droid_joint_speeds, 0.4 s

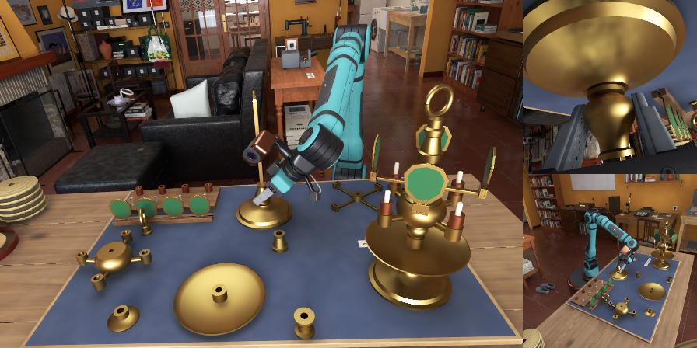R joints 3 8 102 -46 78 107, 702 -197 918, -9 -70 -71, 99 -12 0, 42. Base. Camera 1446 58 1405, -83 -28 -47, -28 96 -8

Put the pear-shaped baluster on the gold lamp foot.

[0.00, 0.00, 0.00, 0.00, 0.00, 0.00, 0.43, 0.000, 0.000, 0.000]
